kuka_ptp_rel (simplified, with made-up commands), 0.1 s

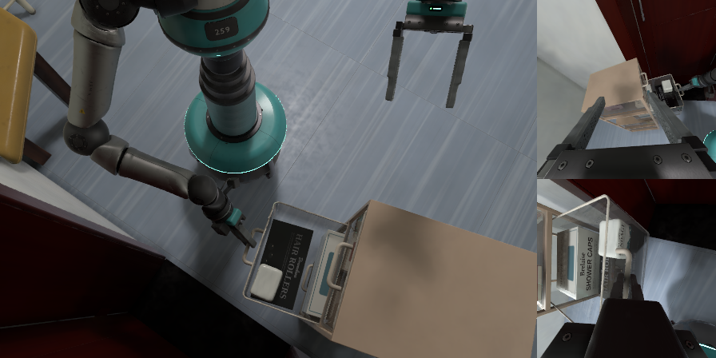R joints 37 37 -73 93 -156 43 -73, 456 -62 605, 53 31 -79, -46 -67 -57, 10. L joints 24 76 25 132 -89 84 1, 372 264 1092, 77 -30 -56, -53 -79 -31, 80. Torso joints 126. Camera 597 -54 1671, -27 8 -96, 28 96 0

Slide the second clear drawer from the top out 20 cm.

R: PTP_REL {A1 0.02, A2 -0.05, A3 -0.01, A4 -0.01, A5 -0.03, A6 0.07, A7 0.02}
R: GRIP(22.7)
L: PTP_REL {A1 -0.08, A2 -0.16, A3 0.14, A4 -0.07, A5 -0.03, A6 0.13, A7 -0.13}
